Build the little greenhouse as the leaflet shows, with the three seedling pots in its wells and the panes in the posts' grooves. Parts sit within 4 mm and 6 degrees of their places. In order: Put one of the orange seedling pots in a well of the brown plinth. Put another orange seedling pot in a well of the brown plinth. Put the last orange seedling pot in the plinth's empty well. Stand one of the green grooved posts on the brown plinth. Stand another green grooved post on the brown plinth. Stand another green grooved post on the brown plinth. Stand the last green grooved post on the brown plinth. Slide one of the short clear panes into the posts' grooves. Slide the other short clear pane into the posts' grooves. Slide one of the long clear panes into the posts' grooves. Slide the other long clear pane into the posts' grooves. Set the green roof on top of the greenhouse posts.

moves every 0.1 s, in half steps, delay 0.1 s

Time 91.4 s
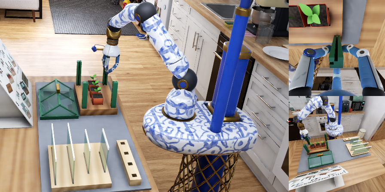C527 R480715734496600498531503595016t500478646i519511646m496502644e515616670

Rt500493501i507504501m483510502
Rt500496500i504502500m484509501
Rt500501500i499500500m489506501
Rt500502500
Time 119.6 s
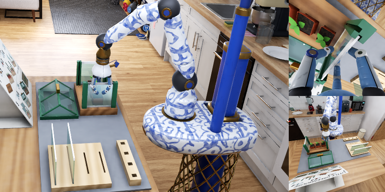C527 R472713670498600507525507404018t500483647i515509646m486509646e536602646

R500484500
R500466500
R500444500
R500428500t500498500i502501500m498500500
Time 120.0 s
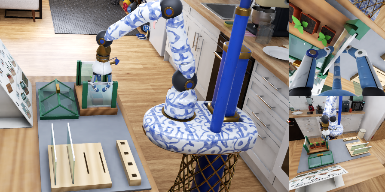C527 R472708670498600507525507404018t500483647i515509646m486509646e538601646

R500424500
R499432496499502499500
R494450475497510500500
R491468452496520499500
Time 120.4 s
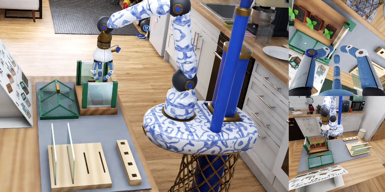C527 R472693669497600506524507403022t500481647i517510646m484509646e546598649

R488484429496530499500
R485494415493536499500
R484500408493540499500
R484504408493540499500
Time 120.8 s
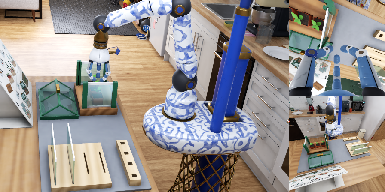C527 R469689653499600503501503400022t500481647i517510646m484509646e546598647

R483506407493540499500
R484508408490538499500
R484510408492538497500
R484512408492540497500
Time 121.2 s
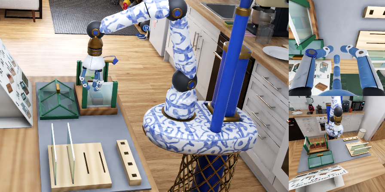C527 R466691633500600498471498404022t500481647i517510646m484509646e542600641

R484512405493540499500
R485512410494538497500e479516459
R485512410493538496500e477520455
R484514408493540496500
